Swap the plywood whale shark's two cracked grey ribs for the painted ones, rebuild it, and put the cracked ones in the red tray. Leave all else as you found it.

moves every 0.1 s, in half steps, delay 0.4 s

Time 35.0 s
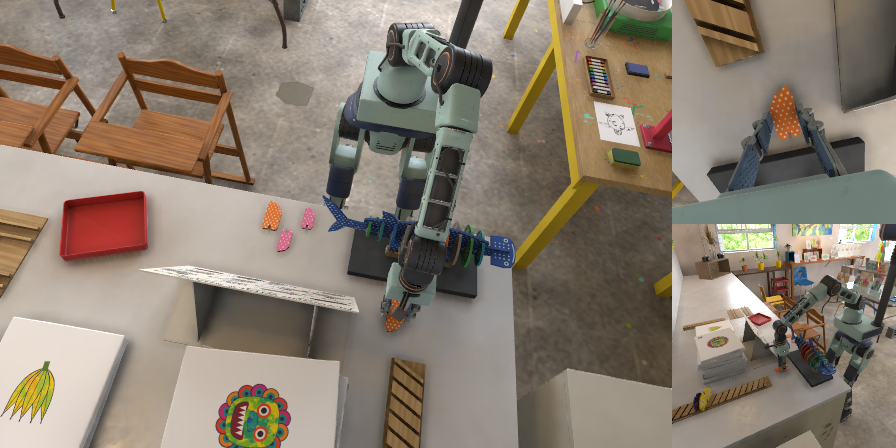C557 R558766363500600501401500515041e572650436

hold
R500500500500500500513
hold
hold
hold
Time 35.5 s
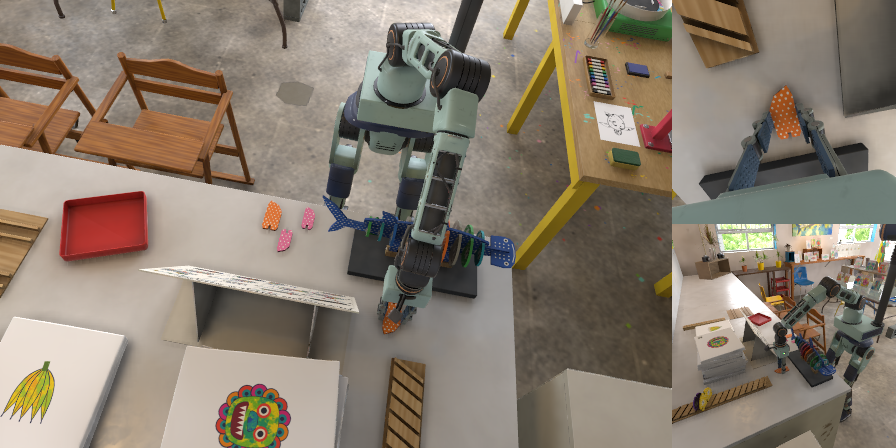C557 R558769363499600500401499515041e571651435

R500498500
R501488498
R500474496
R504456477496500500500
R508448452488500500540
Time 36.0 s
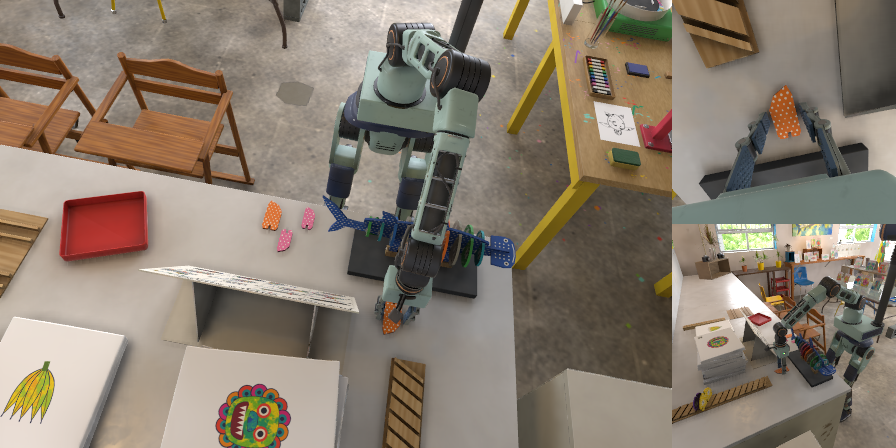C557 R558769363499600500401499515054e571651435

R514458425477500504500
R516474404468500505500
R518490393460498506500
R517504395460498506500
R516504404466500504500
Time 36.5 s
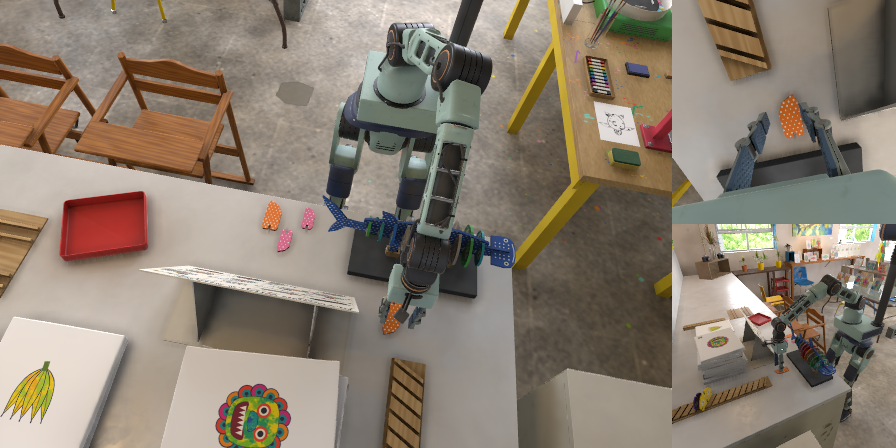C557 R559759356499600494401500515058e571649437

R513498423474500502500
R508494448483500502500
R504496468
R503500486
hold
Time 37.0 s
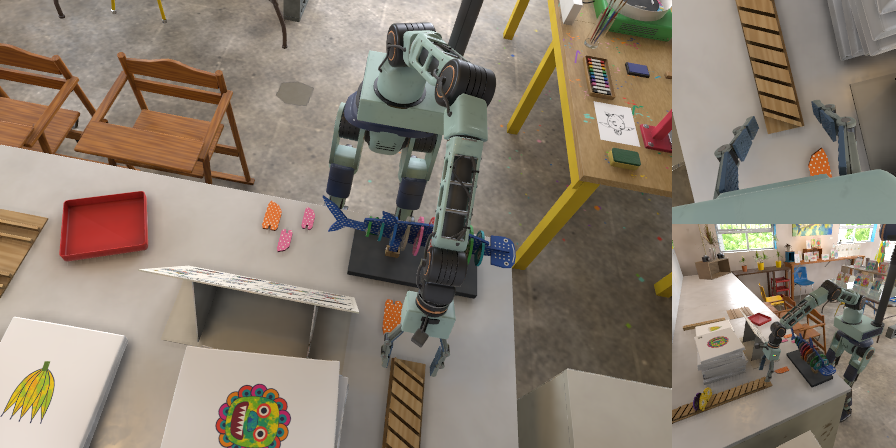C557 R563757329494593463401499515094e575655434

R500500500
hold
R498502499
R496510498
R497520496
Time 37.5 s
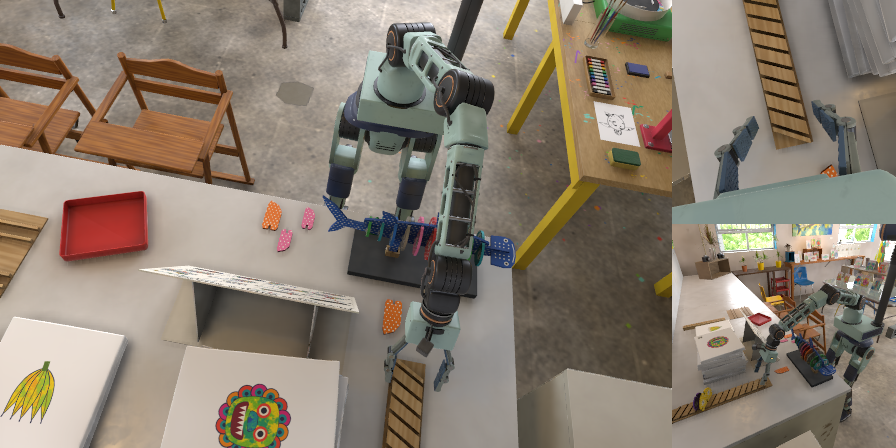C557 R564756323493591459401499515094e575659432

R497536496501502498500
R497546496
R499538497498500499500
R503524499
R501512503
R500506500
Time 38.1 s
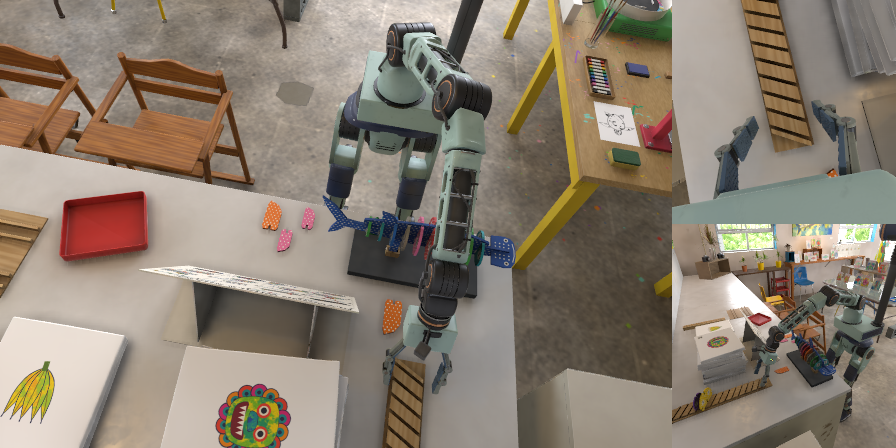C557 R564761322494591459401500515094e575662431

hold
hold
R500500500500500500462
hold
hold
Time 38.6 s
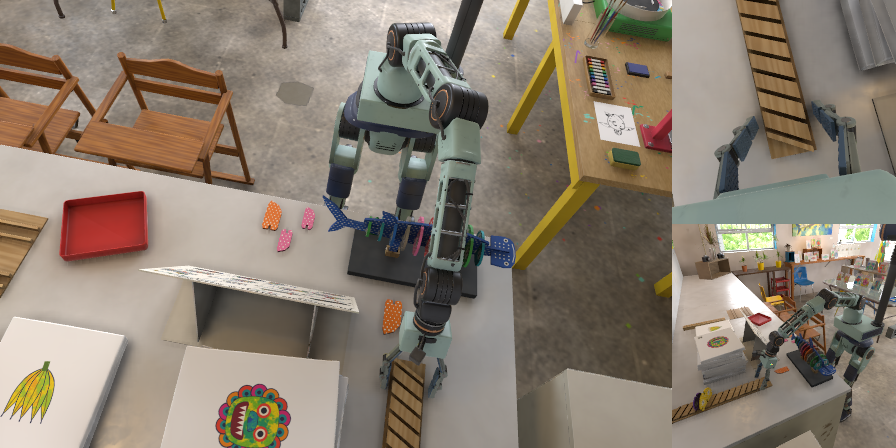C557 R563767322494591458401500515094e574666430

hold
hold
hold
hold
R500496500
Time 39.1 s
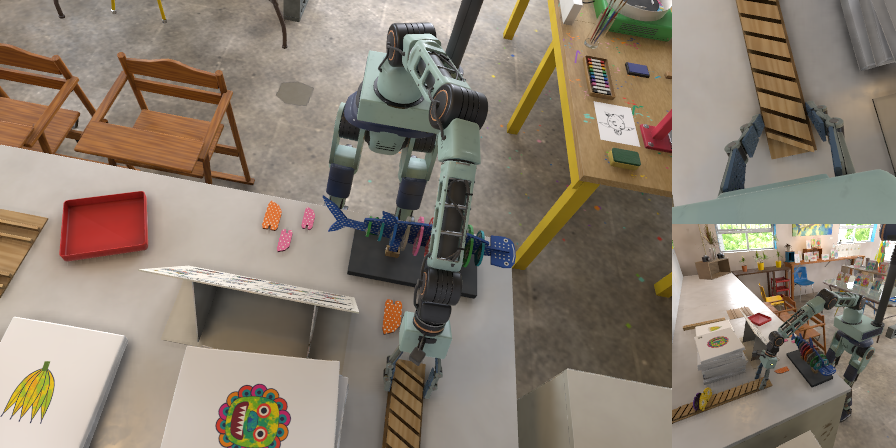C557 R563767322494591458401500515069e574666430

R500492500
hold
hold
R500498500
hold
hold
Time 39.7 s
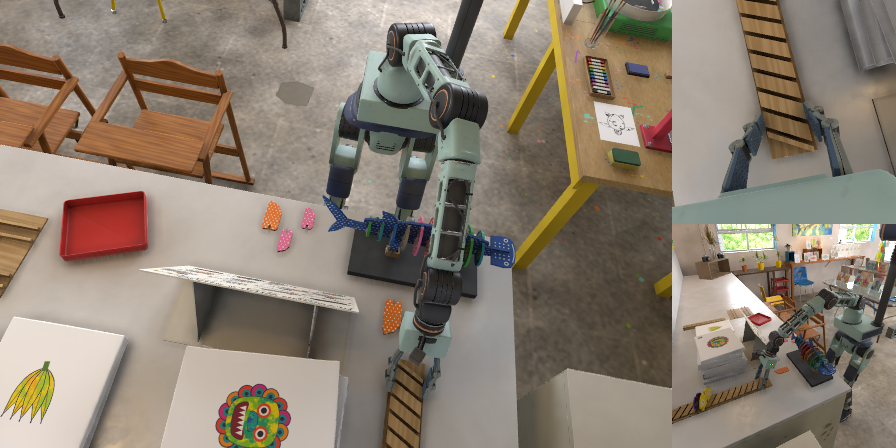C557 R563767322494591458401500515067e574666430

hold
R504498502
R509498505500502500500
R516498509500504500500
R520498513500506500500
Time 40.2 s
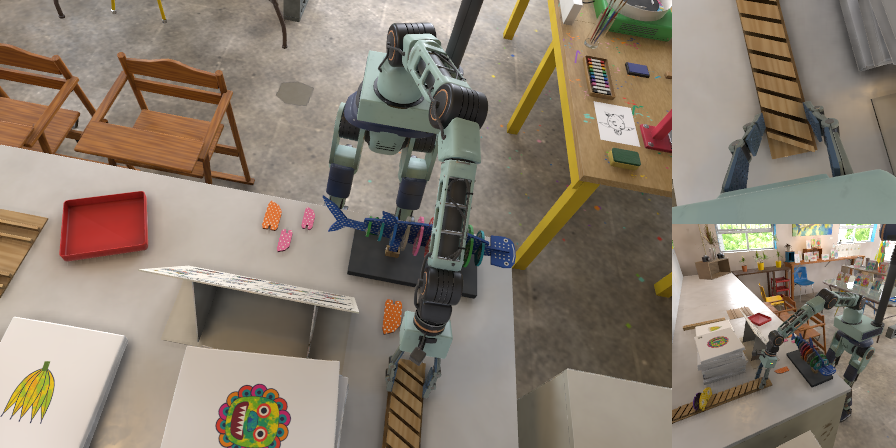C557 R563766322494591459401500515067e574666430

R527496517500508500500
R534496521500508500500
R542498523500510500500
R547498526500512500500
R553498529500514500500
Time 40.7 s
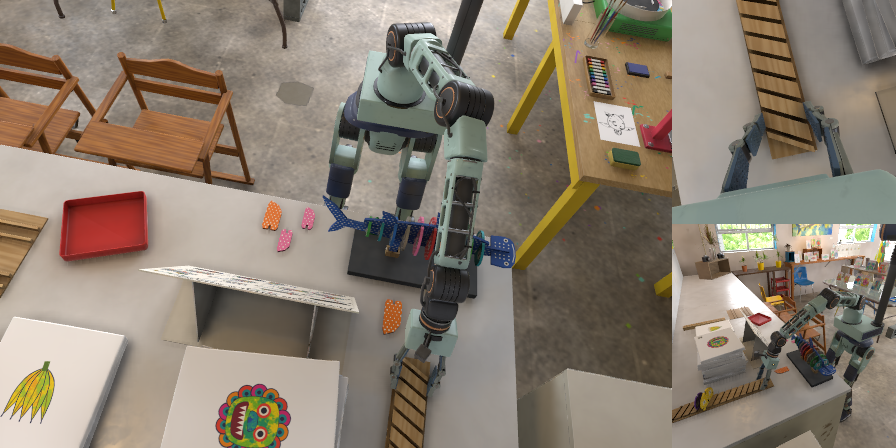C557 R566766323493591458402500518067e578664431

R555498533501514498500
R559500535501516498500
R562500537503518499500e566506530
R567500539503518499500e566510530
R567500539501518498500
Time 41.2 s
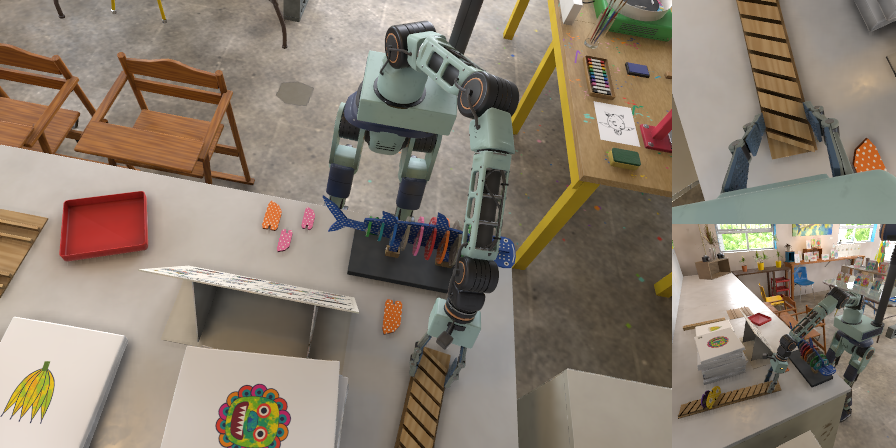C557 R578766330487590459405500531067e590661435

R566502541500520500500
R568500542500520500500
R568498542501520498500
R566500541501520498500
R565502543501520498500
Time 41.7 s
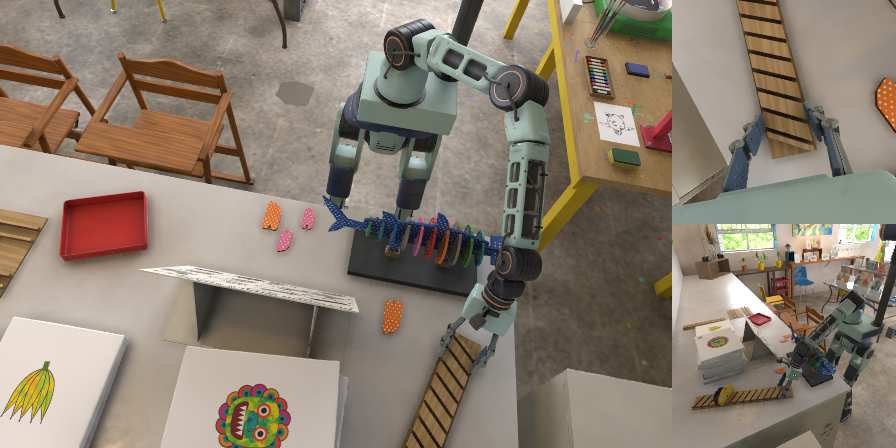C557 R596766339480591463412500548067e608662443

R565500543501520498500
R561500543501518498500
R555500542501516498500
R551500540501516498500
R551498540501516498500
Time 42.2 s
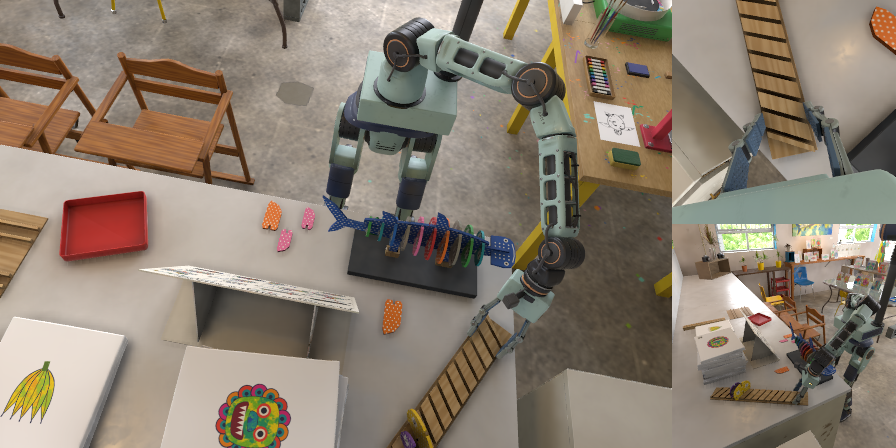C557 R614766351472590468425500566067e622667452

R546498537501514498500
R539500533500512500500
R534500530500512500500
R528500527501510498500
R521500523501506498500
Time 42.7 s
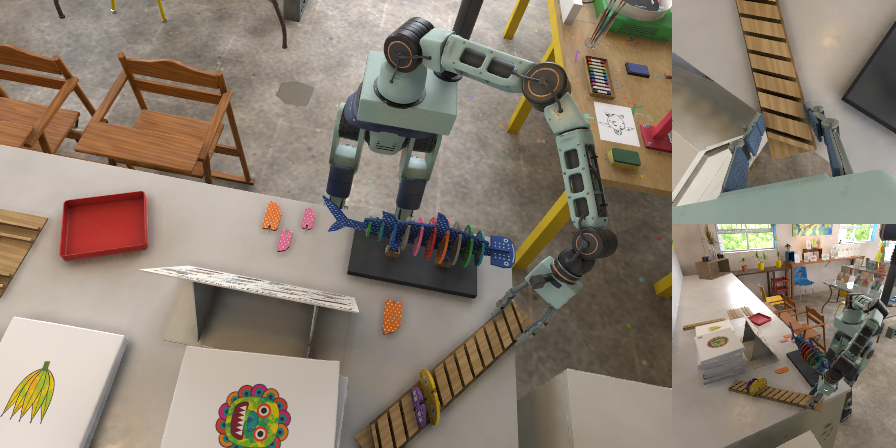C557 R630766362467591474438500579067e630671459

R517502519501506498500
R513504514501506498500
R507504508501504498500
R504504505
hold
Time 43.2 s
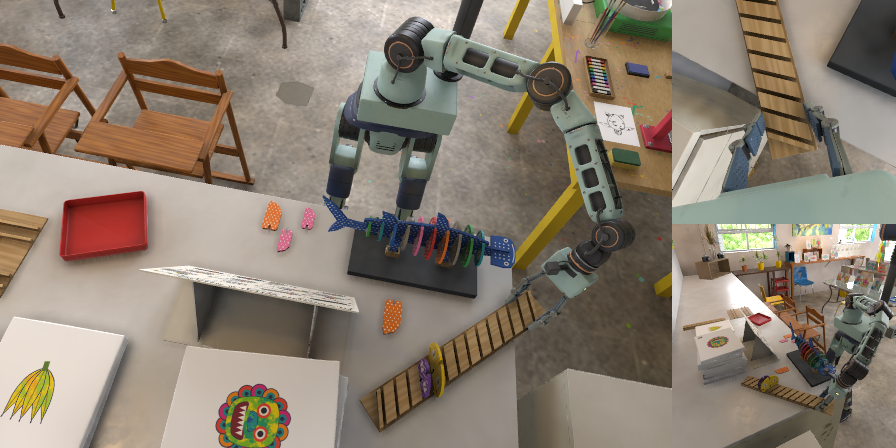C557 R639766369464590477446500584067e634674462

hold
R500500500501500498500
hold
hold
hold
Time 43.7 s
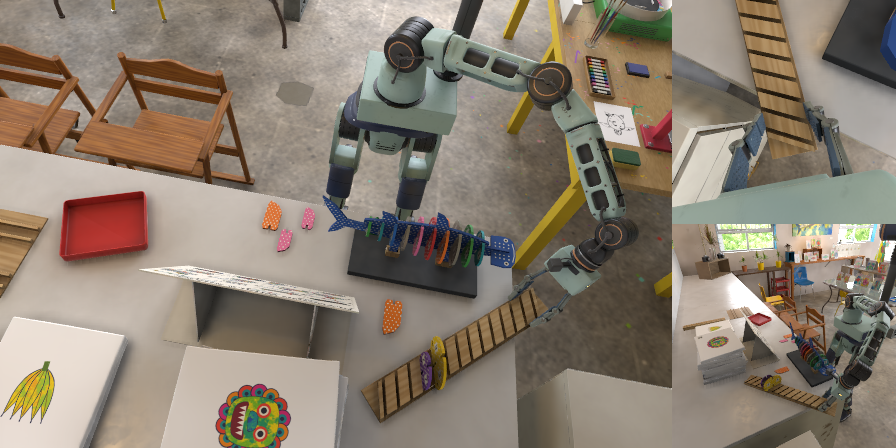C557 R641767371464591478448500586067e634674463

hold
hold
hold
hold
R500500500500500500522
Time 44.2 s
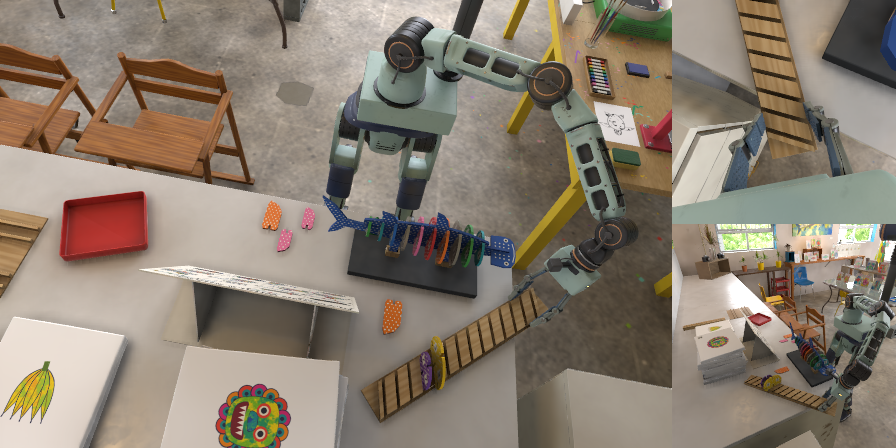C557 R641767371464591478448500586067e634674463

hold
hold
hold
R500498500
R500488500500502500500
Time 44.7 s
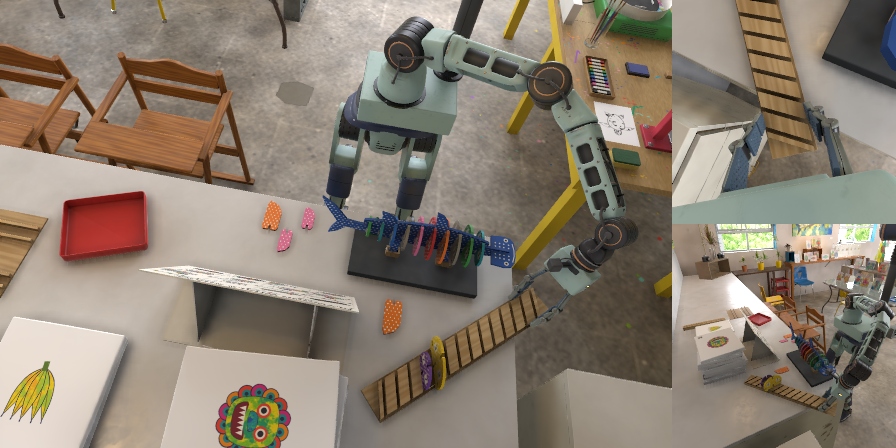C557 R641767371464591478448500585070e634674463

R502474501
R500452500
R497430501
R493410501501504498500
R485396498502510496460
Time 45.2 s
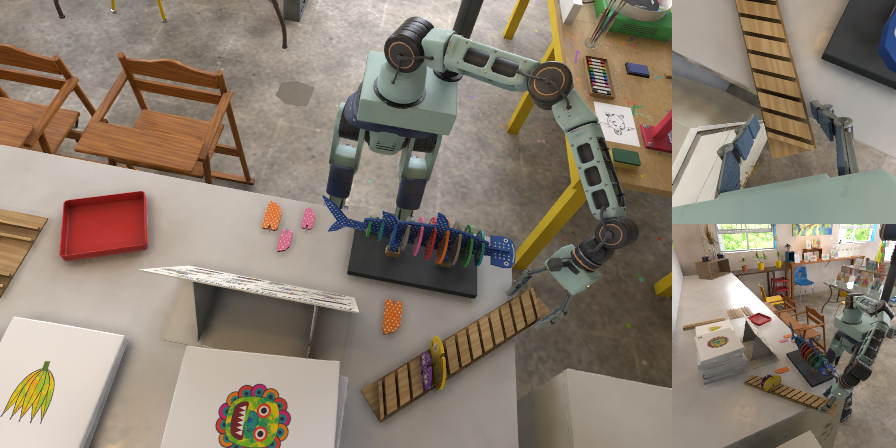C557 R641766371464591478449500586090e634674463

R470394497500516496460
R456410496501518494460
R439436494503518495460
R423464494503518495460
R408480502501520494471e476460503
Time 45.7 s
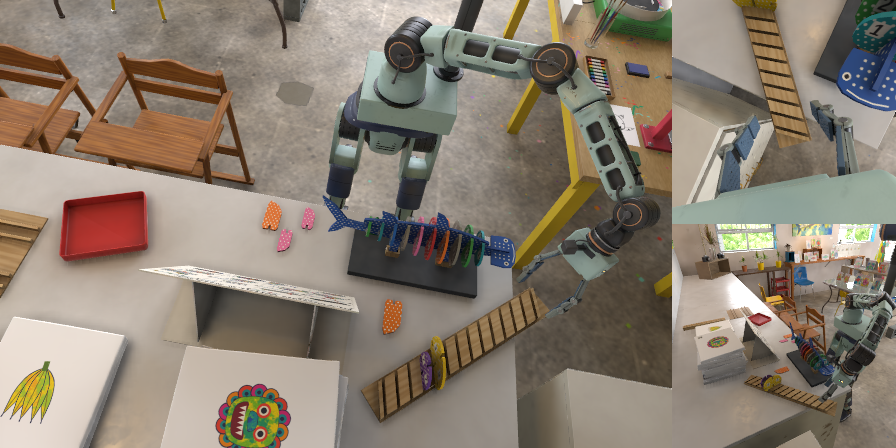C557 R639745371465591480452501588089e631662465

R392482509502522492500e474456506
R392478518502522492500
R391474524502524492500
R398470531502522492500
R397468534502522492500
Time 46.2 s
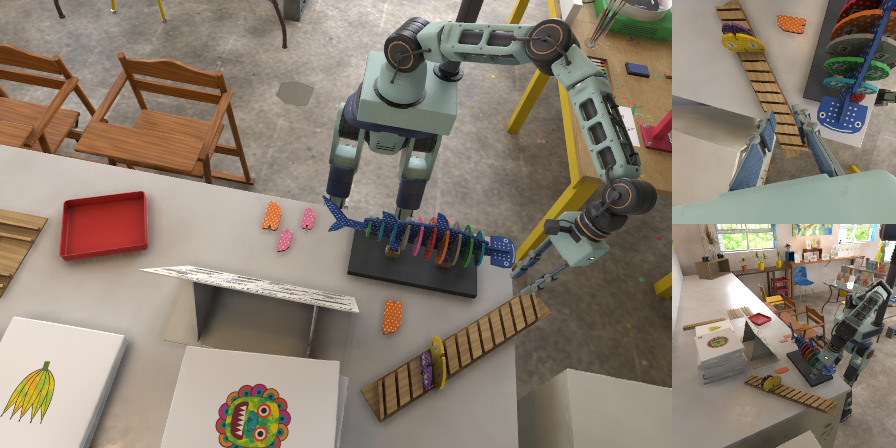C557 R621729371468594486468503595025e624649465

R398468540503524495500
R400470545503524495500
R401472551502522492500
R406478555502522492500
R407482561503520495500e464464524
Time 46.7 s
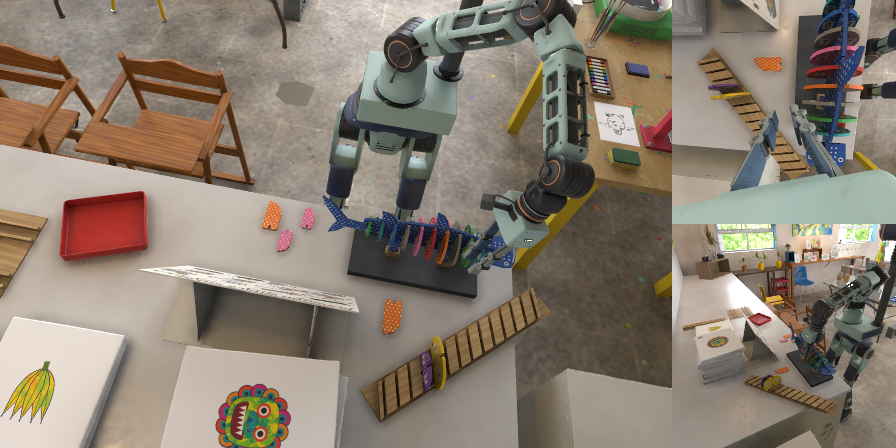C557 R592722379474596494489503599024e613634468

R415486563503516495500e468468526
R425490561504512497500
R439494553503506499500
R460498535
R476500523
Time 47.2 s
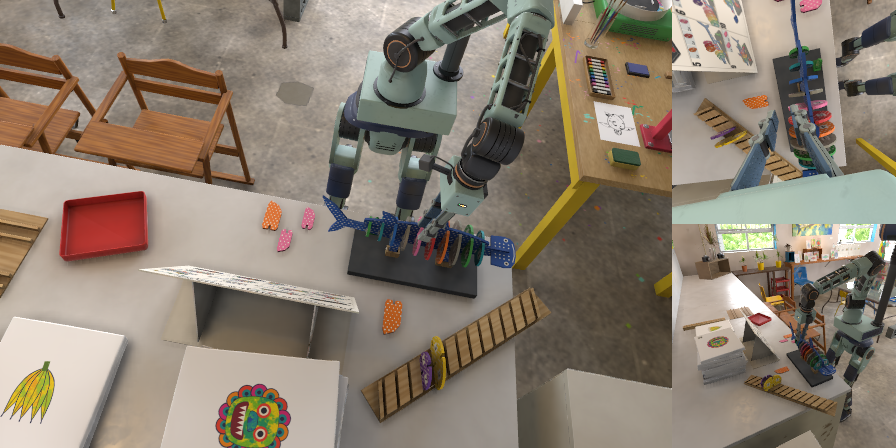C557 R565715394481598500510502599024e601621475

R490500510
hold
hold
R501512498502502501500
R500526500
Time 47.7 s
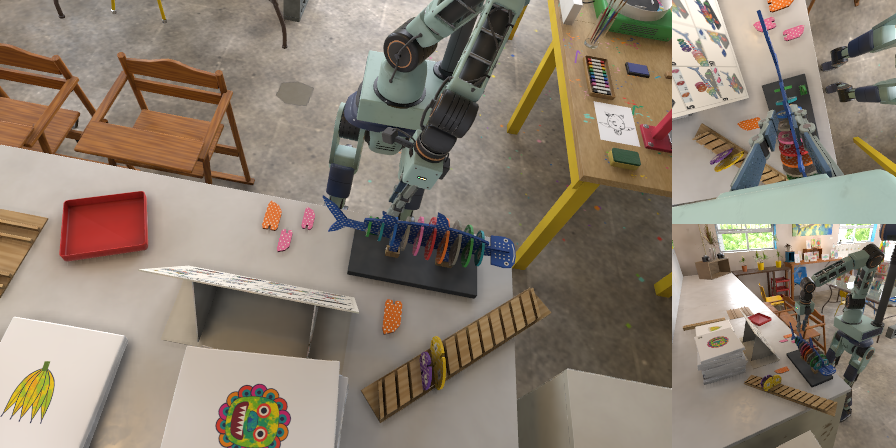C557 R551714407483599502516501599024e594615481

R500544500
R500554500503500499500
R501544498
R500530500
R501514503
